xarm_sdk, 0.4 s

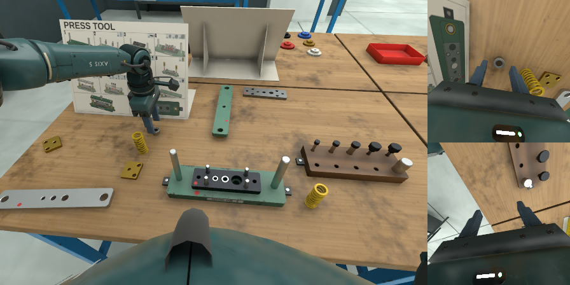R 270 -500 1042, 0 -1 -100, 95 -32 0, 76. L 596 144 893, 0 0 -100, -98 18 0, 48. Base. Head -5 48. Camera 108 -7 1326, 67 -6 -74, -9 -100 0
right.set_servo_cartesian([269.9, -500.2, 1041.9, -179.9, 0.4, 71.1])
right.set_gripper_position(590)
left.set_servo_cartesian([595.6, 143.6, 893.3, 179.9, 0.0, -100.2])
left.set_gripper_position(374)
base.move(0.0, 0.0, 0.0)
head.move(-5.0, 47.9)

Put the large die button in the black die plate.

left.set_servo_cartesian([594.6, 142.2, 878.6, 180.0, 0.1, -100.1])
base.move(-0.1, 0.2, 0.0)
